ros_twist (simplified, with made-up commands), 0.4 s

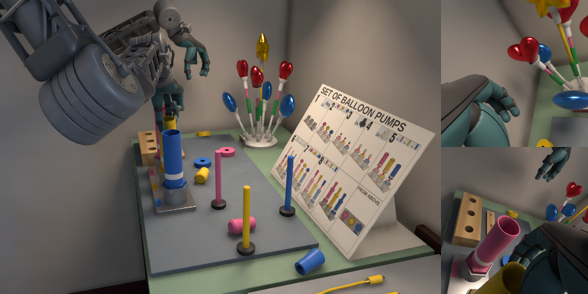R 327 29 965, 1 1 -100, 49 87 1, 54, tips 15 12 125, 24 82 126, 6 82 125, -10 40 66. L 477 350 1014, 0 -1 -100, -81 -58 1, 56, tips 15 -11 125, 23 -82 126, 6 -83 125, -10 -40 66. Base. Camera 209 -912 1285, 25 89 -38, 96 -27 -1

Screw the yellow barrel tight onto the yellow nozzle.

right_twist: {linear: {x: 0.000, y: 0.000, z: -0.001}, angular: {x: -0.03, y: -0.01, z: 1.78}}
right_gripper: {position: 0.055}
right_thumb: {thumb_x: 0.000, thumb_y: 0.000, thumb_z: 0.000}
right_index: {index_x: 0.000, index_y: 0.000, index_z: 0.000}
right_middle: {middle_x: 0.000, middle_y: 0.000, middle_z: 0.000}
right_ring: {ring_x: 0.000, ring_y: 0.000, ring_z: 0.000}
left_twist: {linear: {x: 0.000, y: 0.000, z: 0.000}, angular: {x: 0.00, y: 0.00, z: 0.00}}
left_gripper: {position: 0.057}
left_thumb: {thumb_x: 0.000, thumb_y: 0.000, thumb_z: 0.000}
left_index: {index_x: 0.000, index_y: 0.000, index_z: 0.000}
left_middle: {middle_x: 0.000, middle_y: 0.000, middle_z: 0.000}
left_ring: {ring_x: 0.000, ring_y: 0.000, ring_z: 0.000}
cmd_vel: {linear: {x: 0.000, y: 0.000}, angular: {z: 0.000}}
